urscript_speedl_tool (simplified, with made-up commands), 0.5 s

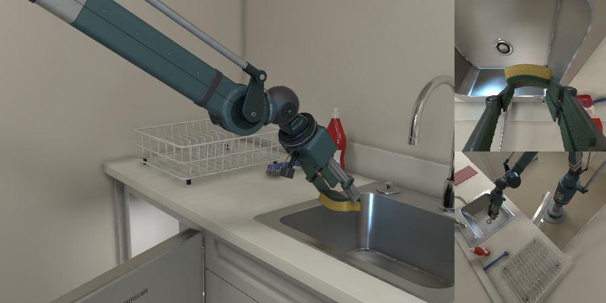R 278 413 1239, 55 75 38, -56 -1 83, 73. Camera 1406, 0 25 97, 100 0 0

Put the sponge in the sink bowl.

speedl(in_tool([-0.021, -0.025, 0.022, 0.00, 0.00, 0.00]), a=5)
rq_move(143)
